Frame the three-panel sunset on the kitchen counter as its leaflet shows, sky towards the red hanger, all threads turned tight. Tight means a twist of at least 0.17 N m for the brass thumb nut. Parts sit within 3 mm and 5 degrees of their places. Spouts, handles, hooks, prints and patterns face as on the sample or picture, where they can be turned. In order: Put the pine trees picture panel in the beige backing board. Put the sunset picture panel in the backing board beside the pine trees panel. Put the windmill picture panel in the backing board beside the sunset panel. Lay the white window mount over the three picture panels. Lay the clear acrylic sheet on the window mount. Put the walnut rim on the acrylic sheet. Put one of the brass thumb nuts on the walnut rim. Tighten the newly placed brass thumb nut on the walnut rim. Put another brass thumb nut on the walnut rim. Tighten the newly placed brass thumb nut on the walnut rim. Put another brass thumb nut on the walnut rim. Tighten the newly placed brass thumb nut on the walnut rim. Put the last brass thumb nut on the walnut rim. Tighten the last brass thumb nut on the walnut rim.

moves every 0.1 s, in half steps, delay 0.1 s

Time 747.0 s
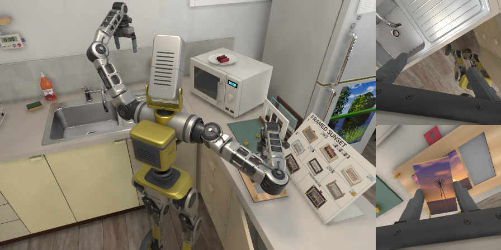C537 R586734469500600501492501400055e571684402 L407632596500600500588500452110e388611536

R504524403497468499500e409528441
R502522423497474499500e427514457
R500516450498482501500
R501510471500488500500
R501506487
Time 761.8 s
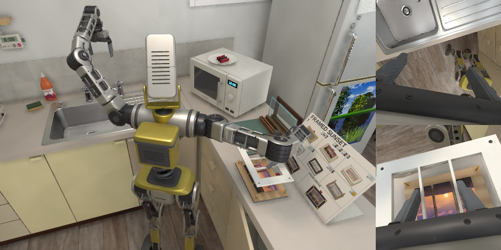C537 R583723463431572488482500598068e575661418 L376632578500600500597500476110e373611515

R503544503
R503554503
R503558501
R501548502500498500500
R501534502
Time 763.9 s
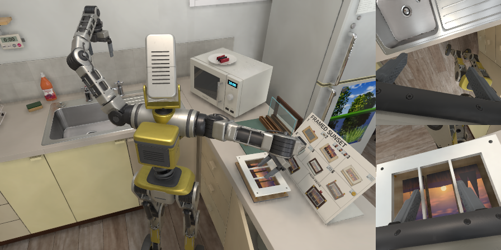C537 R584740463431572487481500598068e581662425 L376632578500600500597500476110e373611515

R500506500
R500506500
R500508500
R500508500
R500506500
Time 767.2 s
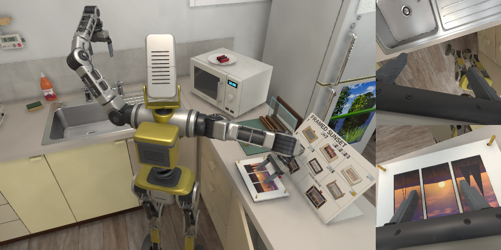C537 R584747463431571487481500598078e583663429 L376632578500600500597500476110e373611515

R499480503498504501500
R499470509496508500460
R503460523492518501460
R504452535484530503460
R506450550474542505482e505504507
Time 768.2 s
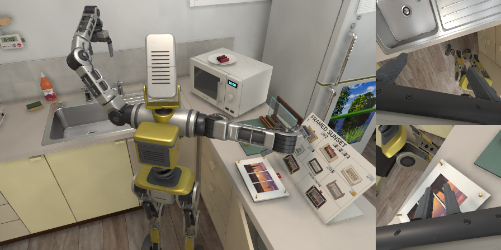C537 R586726484425566506540538583020e584662430 L376632578500600500597500476110e373611515

R514464572453564507500
R516466572453564507500
R517468571453562507500
R519468568452562510500
R523470568452562510500
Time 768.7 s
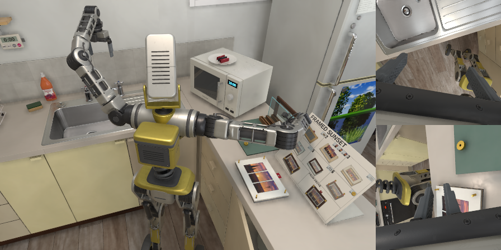C537 R591717504428567521570567525020e587662436 L376632578500600500597500476110e373611515

R525472568454564509500
R526474565454564509500
R528474564455564511500
R530474565455564511500
R534474564455564511500
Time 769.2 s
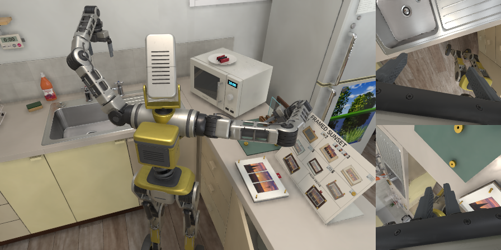C537 R598709522437571531556569455020e591664445 L376632578500600500597500476110e373611515

R536476563456566510500
R537476560458566509500
R538478558461568510500
R540480557461568510500
R541480554463568510500e504512566 Le502500499
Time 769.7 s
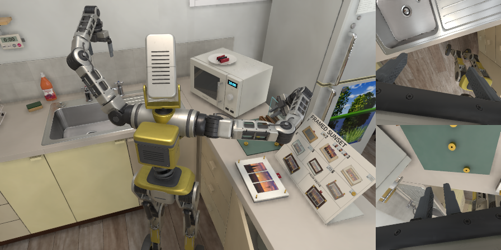C537 R608703538451579536507545411020e594672458 L376632578500600500597500476110e373611515

R540482552463570510500
R543484549466572508500
R544488546468572507500
R546490541470572506500
R544492537471572504500
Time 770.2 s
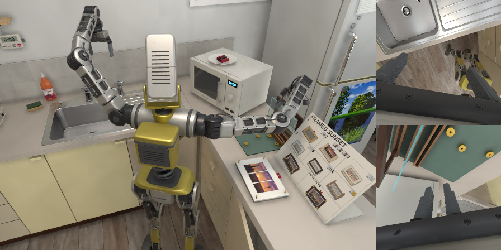C537 R620698551468587537445514418020e594673477 L376632578500600500597500476110e373611515

R545496533473572503500
R543498529477570501500
R535500522480560500500
R529502516486546497500
R519502509490532498500
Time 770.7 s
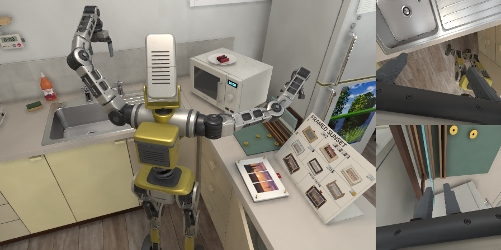C537 R631697559487594530407498464020e591668492 L376632578500600500597500476110e373611515

R511500506495520498500
R505500502
R503500501500502500500
hold
R500500500
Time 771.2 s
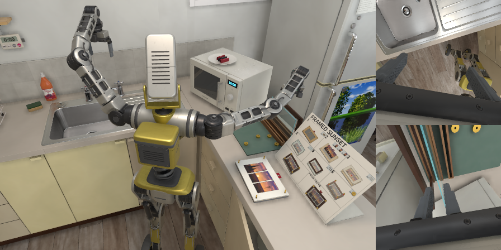C537 R634698560491595528403498476020e590666495 L376632578500600500597500476110e373611515

R500502500
R500508500
R500516500
R500530500
R501542502
R501544502
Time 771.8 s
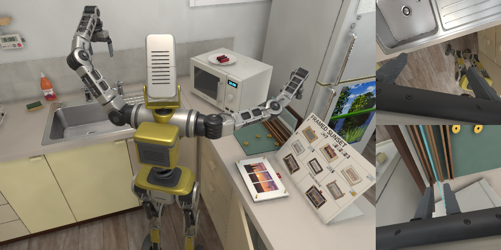C537 R634701560491596528403498476020e590668494 L376632578500600500597500476110e373611515

R500540500
R500534500
R500528500
R500518500
R500510500
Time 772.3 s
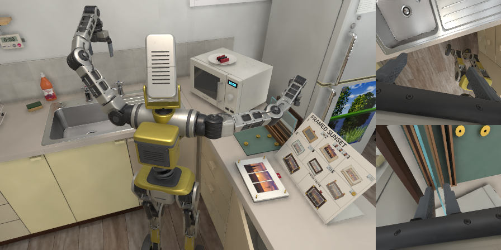C537 R634712560491595528403498476020e591673492 L376632578500600500597500476110e373611515

hold
R500502500
R500500500500500500480
hold
hold
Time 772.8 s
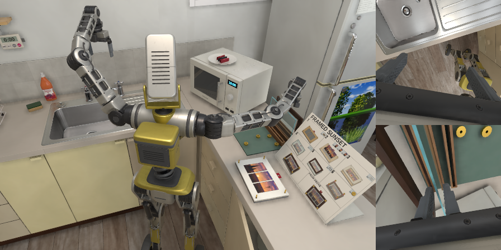C537 R634713560491595528403498476005e591674492 L376632578500600500597500476110e373611515

hold
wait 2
R500494500
R498488501
R498476501
R500466500
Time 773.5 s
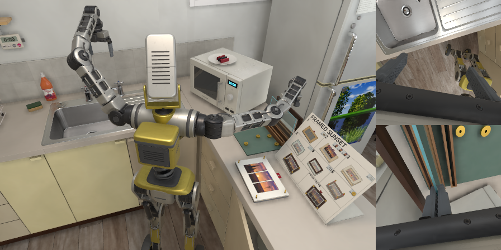C537 R634711560491596528403498476002e591673492 L377632578500600500597500476110e373611515

R499458498
R499456498
R500466500
R500478500
hold
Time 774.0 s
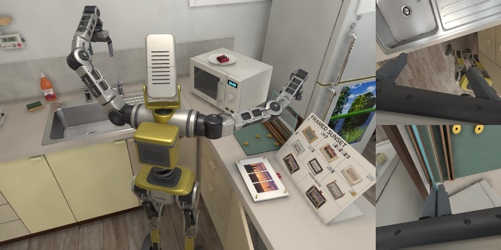C537 R633701560491596528403498476002e590669494 L376632578500600500597500476110e373611515

hold
hold
hold
R497498499
R491496495
R482492488
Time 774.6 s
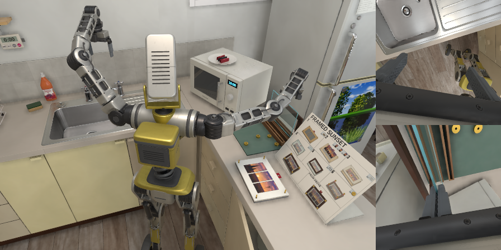C537 R633701560491596528403498476002e590668494 L376632578500600500597500476110e373611515

R472488481
R458484473
R445480463
R432474453
R423472448
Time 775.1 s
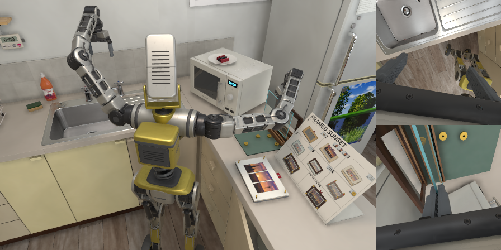C537 R622697553492596528403499476002e594671481 L377632578500600500597500476110e373611515

R421470447
R424472450
R435476456
R448480466
R464486476
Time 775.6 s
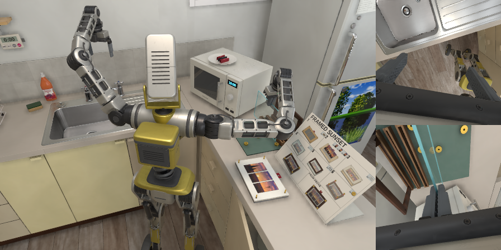C537 R603690540492596528403499476002e595670462 L376632578500600500597500476110e373611515

R479490487
R491494495
hold
hold
hold
B493500500
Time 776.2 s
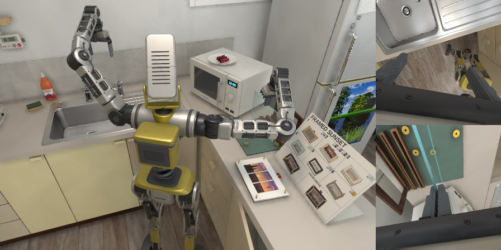C537 R599688537491596528403498476002e594669459 L376632578500600500597500476110e373611515

B481500501
B468500501
R499496492 B457500501
B448500502
B441500503
